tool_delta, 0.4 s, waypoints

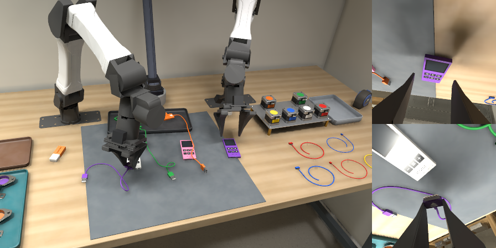R -115 593 651, -13 94 -32, 93 1 -36, 25. L 179 604 826, 5 82 -56, 99 1 11, 56. Camera 642, 4 57 82, 100 -6 0

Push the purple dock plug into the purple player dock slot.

R529545510512501538490 L500500500500500500499
